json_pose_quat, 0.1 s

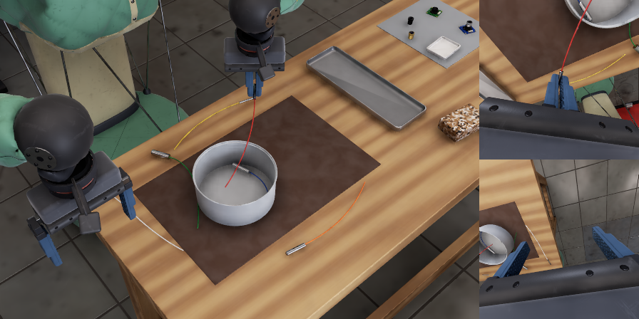R 797 -389 228, 0 0 -100, 0 -100 0, 110. L 635 49 127, -8 6 -100, -63 -77 0, 5. Camera 1296 -509 922, -51 40 -76, 63 77 -2
{"right": {"position": [0.797, -0.389, 0.228], "rotation": [0.000, -1.000, 0.000, 0.001], "gripper": 0.110}, "left": {"position": [0.635, 0.049, 0.127], "rotation": [0.017, -0.940, 0.337, 0.046], "gripper": 0.005}}

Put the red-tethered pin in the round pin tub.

{"right": {"position": [0.798, -0.388, 0.227], "rotation": [0.000, -1.000, 0.000, 0.000]}, "left": {"position": [0.652, 0.021, 0.104], "rotation": [0.035, -0.951, 0.298, 0.079], "gripper": 0.000}}
